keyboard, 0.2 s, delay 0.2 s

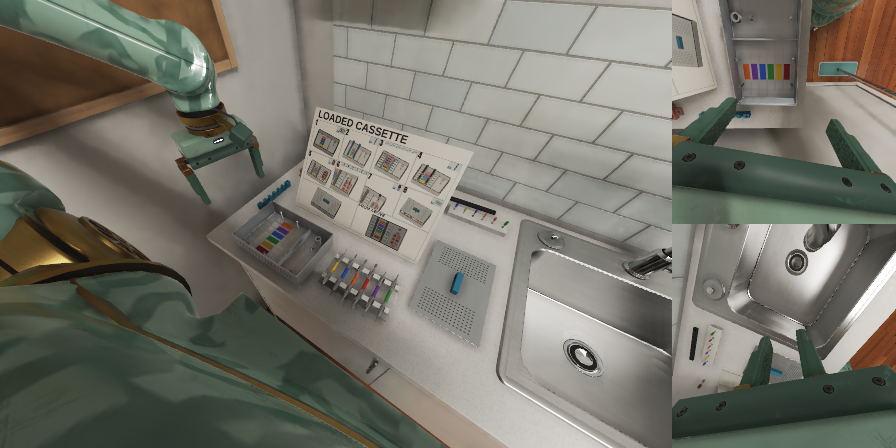R 582 243 177, 1 100 0, 12 0 -99, 30. L -212 303 362, -1 100 0, -73 -1 -69, 110. Base. Head 34 50. Camera 536, 0 77 64, 100 0 0

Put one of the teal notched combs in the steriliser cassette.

L> a5 f5 w13 e11
